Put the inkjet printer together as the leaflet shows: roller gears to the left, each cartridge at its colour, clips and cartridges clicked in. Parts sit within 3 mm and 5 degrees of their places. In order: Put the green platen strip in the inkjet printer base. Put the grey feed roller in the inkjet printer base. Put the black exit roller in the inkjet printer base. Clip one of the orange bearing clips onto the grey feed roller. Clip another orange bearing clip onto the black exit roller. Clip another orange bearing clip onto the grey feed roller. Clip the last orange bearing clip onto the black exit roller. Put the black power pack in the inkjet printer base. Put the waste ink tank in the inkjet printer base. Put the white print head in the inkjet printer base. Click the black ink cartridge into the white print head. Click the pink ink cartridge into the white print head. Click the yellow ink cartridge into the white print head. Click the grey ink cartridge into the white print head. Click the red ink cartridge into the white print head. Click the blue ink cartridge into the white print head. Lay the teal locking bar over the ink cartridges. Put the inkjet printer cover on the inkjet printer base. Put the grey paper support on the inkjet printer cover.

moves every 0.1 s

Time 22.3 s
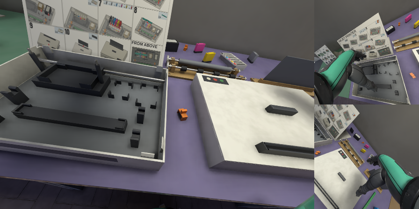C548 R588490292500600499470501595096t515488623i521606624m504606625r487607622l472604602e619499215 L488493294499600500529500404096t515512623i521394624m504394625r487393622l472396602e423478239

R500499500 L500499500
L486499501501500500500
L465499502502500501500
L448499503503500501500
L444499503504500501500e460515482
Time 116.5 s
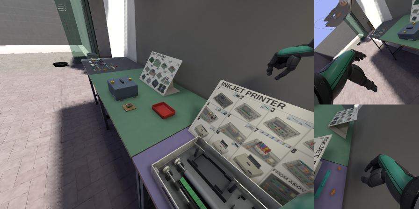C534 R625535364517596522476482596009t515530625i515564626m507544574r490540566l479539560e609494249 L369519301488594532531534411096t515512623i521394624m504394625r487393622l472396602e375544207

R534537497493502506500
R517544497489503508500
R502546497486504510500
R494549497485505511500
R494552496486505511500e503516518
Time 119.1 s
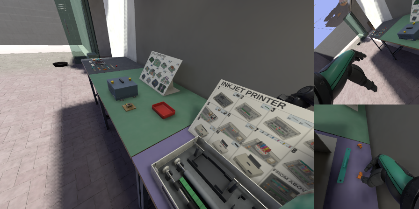C534 R634595359491599490488509599009t515530625i515564626m507544574r490540566l479539560e615515268 L369519301488594532530534411096t515512623i521394624m504394625r487393622l472396602e374543207

hold
R499516500500500501500
R499530501e509528501
R500528501e509528500
R500514502e505517499
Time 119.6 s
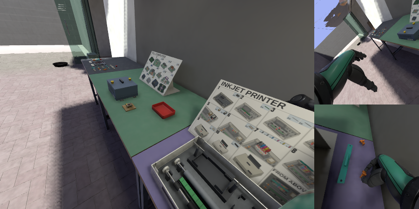C534 R633604360490599489488509599009t515530625i515564626m507544574r490540566l479539560e617523267 L369519301488594532530534411096t515512623i521394624m504394625r487393622l472396602e374544207

R500504500500500500500
hold
hold
Rt500504500i500496500
Rt500507500i501494500
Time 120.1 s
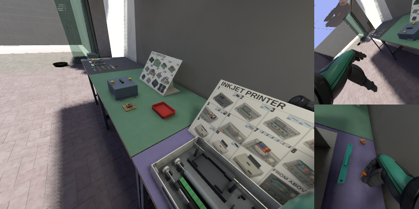C534 R633605360490599489487510599006t515531625i515562626m507544574r490540566l479539560e618525268 L369519301488594532530534411096t515512623i521394624m504394625r487393622l472396602e374544207

Ri501493500
Ri501493500
Rt500500499i501492499
Rt500503499
Rt501508497i501494497l500500499
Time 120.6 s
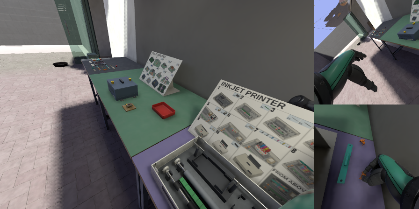C534 R633605360490599489488509599001t515533625i516555626m507544574r490540566l479539560e618525268 L369519301488594532530534411096t515512623i521394624m504394625r487393622l472396602e374544207

Rt501515496i501491496m500500497r500500497l501500498
Rt501517495i502488495l501500497
Rt501515495m500500497r500500497
Rt500513496m500500497r500500497l501500497
Rm500500497r500500497
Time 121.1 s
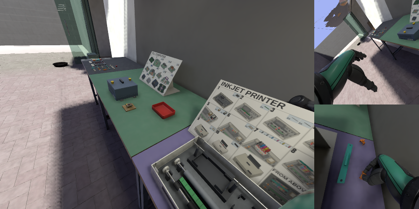C534 R633605360490599489487509599000t516536624i516557626m507544570r490540562l479539556e618525268 L369519301488594532530534411096t515512623i521394624m504394625r487393622l472396602e374544207

Rm500500497r500500497l500500498
Rm500500497r500500497l500500498
R500498500
R500494500m500500497r500501497l500501498
R500484500e502499494
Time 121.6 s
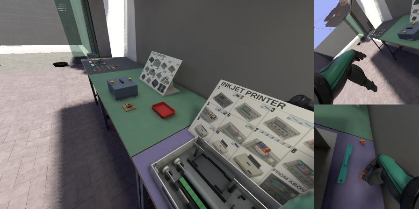C534 R633603360490599489488510599000t516537624i516557626m507544565r491540558l479539553e618524267 L369519301488594532530534411096t515512623i521394624m504394625r487393622l472396602e374544207

R500471500m500500497e502495492
R499458501e500489492
R498449501t501513496m500501498r499501499l500501499e498483494
R497444502e496480495
R496443502e494480498
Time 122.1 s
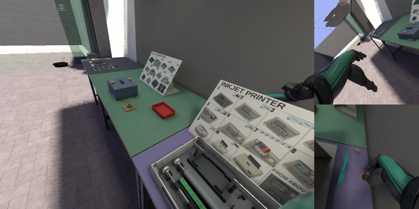C534 R632580361491599490487509599000t516537624i516557626m507545563r490542556l478541551e617517264 L369519301488594532530534411096t515512623i521394624m504394625r487393622l472396602e374544207

R493444502500499501500r500502499l500501499e493481499
R490446502500498501500e495486499
R486446501500498500500e496488498
R483447498500497500500
R480448496500497500500
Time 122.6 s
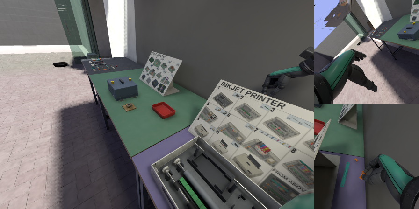C534 R627555361491599489484509598000t516537624i516557626m507545563r490543556l478542551e614509262 L369519301488594531530534411096t515512623i521394624m504394625r487393622l472396602e374544207

R477448495500497500500
R474451493499496500500e489479496
R473454492499496501500e489480495
R477462492500496501500
R480473492500496501500
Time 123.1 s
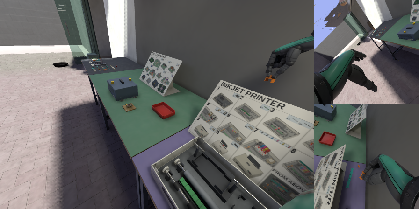C534 R613531357492599489477509597000t516537624i516557626m507545563r490543556l478542551e610499260 L369519301488594532531534411096t515512623i521394624m504394625r487393622l472396602e374544207

R474486486500491500500e506504488
R463494478500485500500e511508482
R457498474501481501500e511508480
R456499472501481501500e508506482
R456499472500481500500e507506485
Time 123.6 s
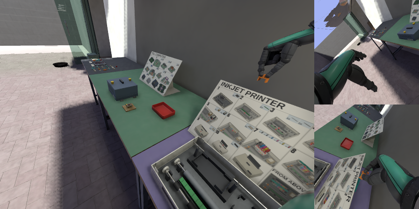C534 R594528345495599488452508587000t516537624i516557626m507545563r490543556l478542551e613501252 L369519301488594532530534411096t515512623i521394624m504394625r487393622l472396602e374543207

R456499473500481500500e506506489
R456499474500480501500e505506492
R456500473500480501500e504507494
R456499473500480501500e504506496
R456499473500481501500e504506499
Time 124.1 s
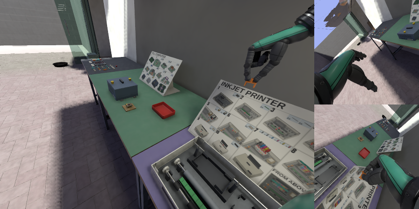C534 R573528332499599488427508568000t516537624i516557626m507545563r490543556l478542551e615503247 L369519301488594531530534411096t515512623i521394624m504394625r487393622l472396602e374544207

R456499473500481501500
R456499472500481501500e506516511
R456499473500481502500e505515514
R456501473500481502500e501508514
R456504473500481501500e498501512
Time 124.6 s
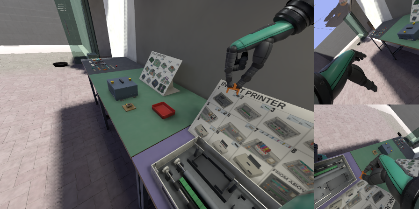C534 R549528316503599489407507537000t516537624i516557626m507545563r490543556l478542551e617507251 L369519301488594532530534411096t515512623i521394624m504394625r487393622l472396602e374544207

R457508473500481501500e497499513
R459516475500480502500e497500514
R462523477499480502500e498503516
R468533481499481502500e500514522
R474539485500481502500e500517523
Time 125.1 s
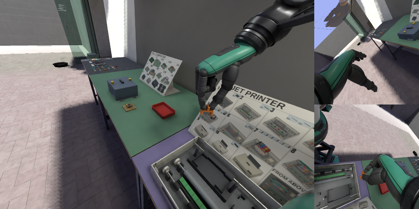C534 R531538306506599490400506506000t516537624i516557626m507545563r490543556l478542551e615508260 L369519301488594532531534411096t515512623i521394624m504394625r487393622l472396602e374544207

R481545489500481502500
R487548493500481501500
R493550496500481501500
R497550498500481501500
R499550499500481501500
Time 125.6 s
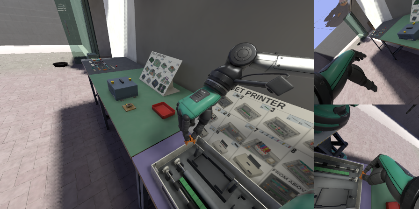C534 R525566302508599492405505469000t516537624i516557626m507545563r490543556l478542551e613513269 L369519301488594532530534411096t515512623i521394624m504394625r487393622l472396602e374544207

R500550500500481501500
R500550500500481501500e487498521
R500548500500482501500
R500538500501487501500
R500527500501492501500
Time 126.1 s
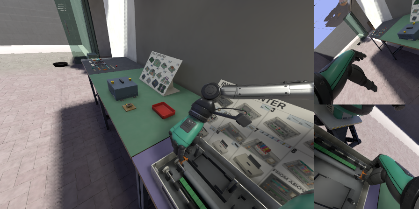C534 R525590302508600494418503443000t516537624i516557626m507545563r490543556l478542551e607513280 L369519301488594531531534411096t515512623i521394624m504394625r487393622l472396602e374544207

R500513500
R500504499500499500500
hold
hold
hold
R500501500500499501500
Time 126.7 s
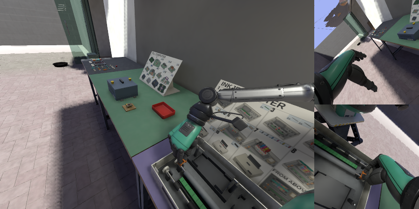C534 R525592302508600494419503441000t516537624i516557626m507545563r490543556l478542551e606514282 L369519301488594532530534411096t515512623i521394624m504394625r487393622l472396602e374544207

R500503500499498502500
R500505501499497502500
R500505501499498502500
R500505500500499501500
R501504500
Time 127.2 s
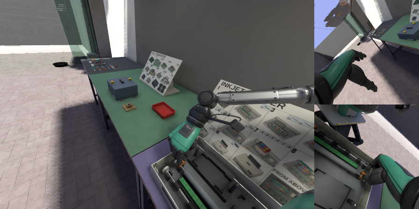C534 R525595302505600493421500439000t516537624i516557626m507545563r490543556l478542551e606515283 L369519301488594532530534411096t515512623i521394624m504394625r487393622l472396602e374544207

R501505499
R500505499
R500505500
hold
R500500500
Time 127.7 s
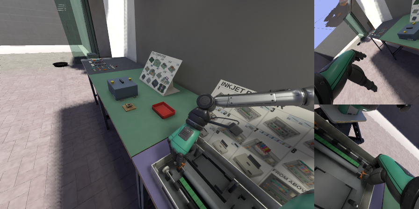C534 R525598302505600494421500438000t516537624i516557626m507545563r490543556l478542551e605516284 L369519301488594532530534411096t515512623i521394624m504394625r487393622l472396602e374544207

hold
hold
R501501500500501500500
R501504500
R501506500500502500500
R502509500
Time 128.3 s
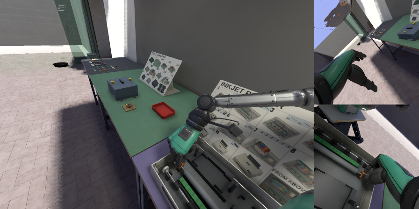C534 R525598302505600494420500440000t517537624i517557626m507545563r490543556l478542551e605516284 L369519301488594532530534411096t515512623i521394624m504394625r487393622l472396602e374544208

R502511501499501500500
R502513501
hold
R502512500
R501506500500499500500
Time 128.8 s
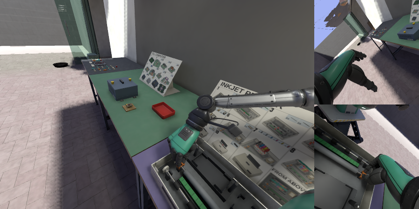C534 R525598303505600494420500440000t517537624i517558626m507545563r490543556l478542551e605516284 L369519301488594532531534411096t515512623i521394624m504394625r487393622l472396602e374544208

R501500500500498500500
R500499500t499508497i501489496m500500502r500499502l500499501
R500499499500499500500t499501499i500497498m500499504r500498506l501499503
Rt498496500i499502499m500499509r500499506l501498507
Rt498496500i499503499m500499506r500498508l501499505
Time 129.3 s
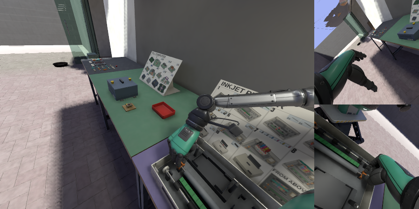C534 R525598302505600494421501439001t516535624i516558625m507544569r490542561l479540555e605516284 L369519301488594532530534411096t515512623i521394624m504394625r487393622l472396602e374544207

Rt498496501
Rt499497500m499500502l500500502
Rt500499500
Rm500500502r500500501l500500502
Rm500500502
Rm500500502
R500496500l500499501
R500485500m500500501e500495497
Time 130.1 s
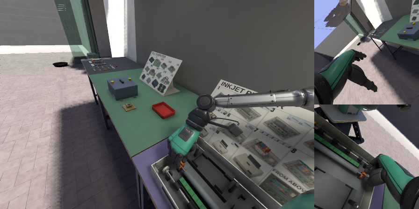C534 R525598302505600494421501439005t515533624i515561625m506544574r490540566l478539559e605516284 L369519301488594532530534411096t515512623i521394624m504394625r487393622l472396602e374544207

R500473500500501500500
R501467500500507500500
R501468500499514500500t500497500i500503500
R502470501499518500500
R502470502500519500500
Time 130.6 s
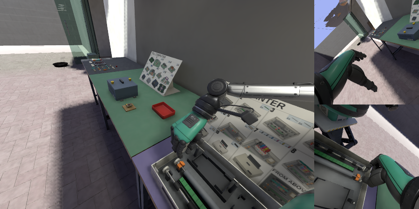C534 R525583302504600493412500453007t515531624i516562625m506544574r490540566l478539560e611517276 L369519301488594532530534411096t515512623i521394624m504394625r487393622l472396602e374544207

R502470503500519500500e514510481
R503470504500518500500
R505471506500518500500
R507473508499519500500
R511478512499519500500
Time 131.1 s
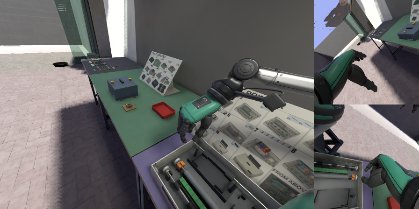C534 R528568305501600492401500485009t515530624i516563625m506544574r490540566l478539560e618525267 L369519301488594532530534411096t515512623i521394624m504394625r487393622l472396602e374544207

R515484517500518500500
R517491520500518499500
R518496521500518499500
R515499517500515500500
R511499512501511500500
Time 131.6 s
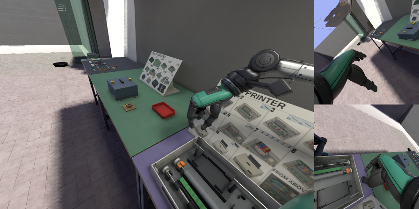C534 R536564314499600491401500516009t515530624i516563625m506544574r490540566l478539560e620520259 L369519301488594532530534411096t515512623i521394624m504394625r487393622l472396602e374544207

R506499506
hold
R500499500500500500500
hold
B501500501
B505501504
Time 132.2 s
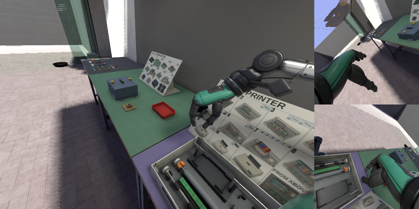C534 R537564316498600491402500521009t515530624i516563625m506544574r490540566l478539560e620518258 L369519301488594532530534411096t515512623i521394624m504394625r487393622l472396602e374544207

B513502510
B523504517
B531505523
B535506527
B536507529
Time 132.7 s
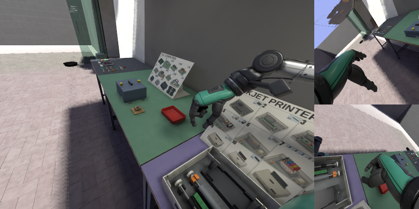C534 R537564316498600491402500521009t515530624i516563625m506544574r490540566l478539560e620518257 L369519301488594531531534411096t515512623i521394624m504394625r487393622l472396602e374544207

B534507527
B530505523
R500498499 B523503518
B514502511
hold
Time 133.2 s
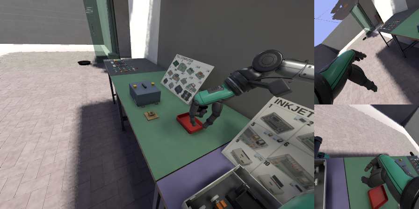C534 R537564316499600491402501521009t515530624i516563625m506544574r490540566l478539560e620518257 L369519301488594531531533411096t515512623i521394624m504394625r487393622l472396602e375543206

hold
hold
hold
hold
hold
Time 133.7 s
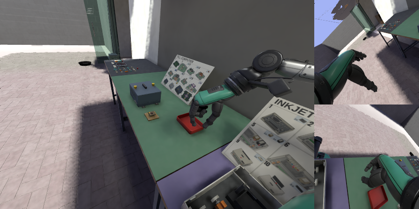C534 R537564316499600491402500521009t515530624i516563625m506544574r490540566l478539560e620518258 L369519301488594532530534411096t515512623i521394624m504394625r487393622l472396602e374544207

hold
hold
R512488505500508500500
R524477511500516499500
R531471514500519499500
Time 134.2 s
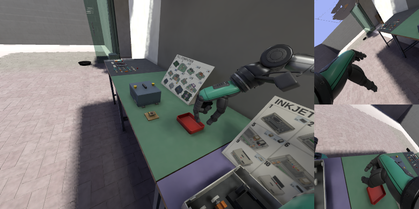C534 R542560318498600492405501531009t515530624i516563625m506544574r490540566l478539560e620514253 L369519301488594532530534411096t515512623i521394624m504394625r487393622l472396602e374544207

R531473513500519499500
R531474513500519499500
R532476513500519498500e494482478
R532477513500519498500e493482480
R532479513500520499500e492484483
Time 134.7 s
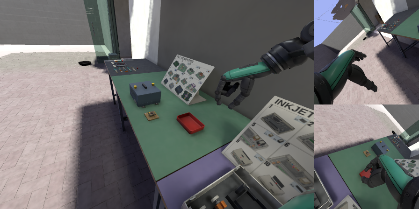C534 R558547325497600493421503562009t515530624i516563625m506544574r490540566l478539560e617506241 L369519301488594532530534411096t515512623i521394624m504394625r487393622l472396602e374544207

R532481513500520499500e493487486
R533484513500519499500
R534485512500519498500e497496492
R535487511499519499500e498498493
R538488508499519499500e499498492
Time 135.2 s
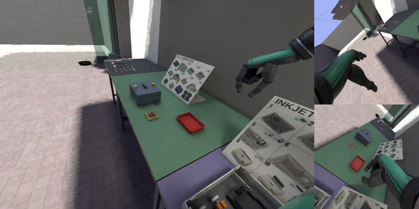C534 R575539332496600493447504585009t515530624i516563625m506544574r490540566l478539560e615502236 L369519301488594532530534411096t515512623i521394624m504394625r487393622l472396602e374543207

R541488505499519499500e501501491
R542488503500519498500e499499490
R543489501499520498500e496496490
R543490501499520499500e499500492
R543491501499519499500e500501495
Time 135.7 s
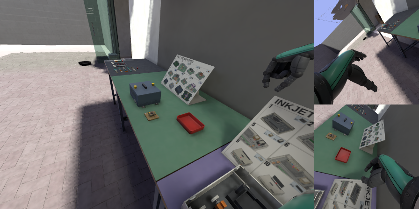C534 R597534333495600493480506598009t515530624i516563625m506544574r490540566l478539560e614501232 L369519301488594532530534411096t515512623i521394624m504394625r487393622l472396602e374544207

R542492501499519499500e500500497
R540493502499519499500e501502500
R537494504499519499500e500500503
R534496507499519499500
R531498510499520498500
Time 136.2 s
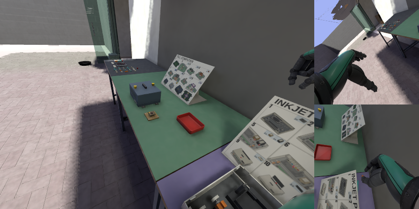C534 R617531335493600493514508599009t515530624i516563625m506544574r490540566l478539560e614501233 L369519301488594532530534411096t515512623i521394624m504394625r487393622l472396602e374544207

R528501511499519499500
R527505513500519499500
R528509514499519499500
R528513514499519499500
R527516514499519500500e495493518
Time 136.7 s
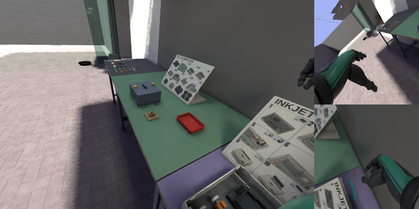C534 R632535342492599494547509588009t515530624i516563625m506544574r490540566l478539560e612497240 L369519301488594532530534411096t515512623i521394624m504394625r487393622l472396602e374544207

R525518513499520500500
R524520512499520500500
R521522511499519500500
R519522510499519500500
R515522508500519500500
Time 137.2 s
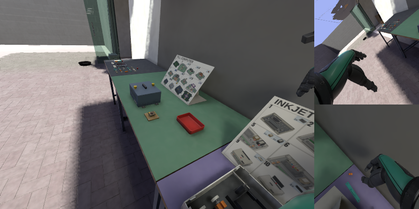C534 R643546348489599495574512566009t515530624i516563625m506544574r490540566l478539560e610496251 L369519301488594532530534411096t515512623i521394624m504394625r487393622l472396602e374544207

R512521506500519500500
R508520504499519500500e492498519
R505519503499520500500
R503518503499520500500
R503517503499519500500
